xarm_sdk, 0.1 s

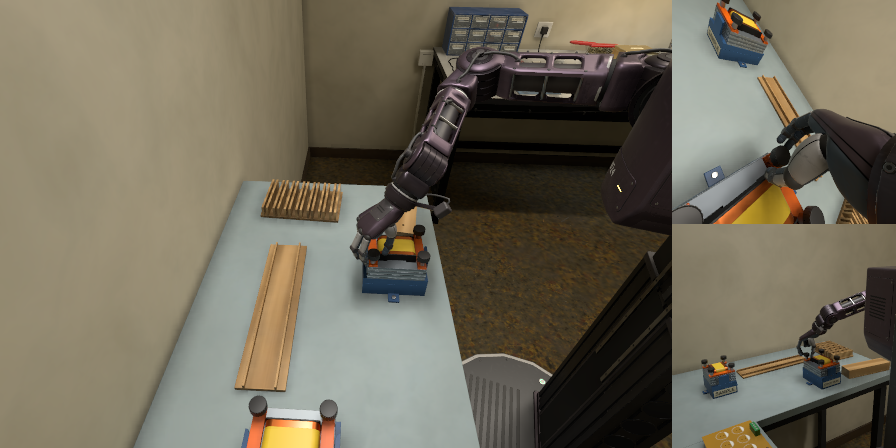R 489 121 115, 0 -1 -100, 71 71 -1, 34, tips 14 16 104, 20 63 105, 5 63 106, -8 34 52, -18 33 47. Base. Camera 382 652 662, 25 -71 -66, -94 -34 1
arm.set_servo_cartesian([489.4, 121.1, 114.7, -179.5, 0.1, 135.0])
arm.set_gripper_position(361)
arm.move_thumb(13.8, 16.2, 104.5)
arm.move_index(20.1, 63.0, 105.2)
arm.move_middle(4.7, 63.2, 105.5)
arm.move_ring(-8.4, 34.2, 52.1)
arm.move_little(-18.4, 33.5, 47.5)
base.move(0.0, 0.0, 0.0)

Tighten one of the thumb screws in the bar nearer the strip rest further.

arm.set_servo_cartesian([490.0, 121.1, 114.4, -179.5, 0.1, 156.0])
arm.move_thumb(12.4, 15.9, 104.8)
arm.move_index(20.0, 62.5, 105.2)
arm.move_middle(4.9, 63.4, 104.9)
arm.move_ring(-8.3, 34.2, 53.4)
arm.move_little(-18.2, 33.5, 48.2)
base.move(-0.1, 0.0, 0.0)
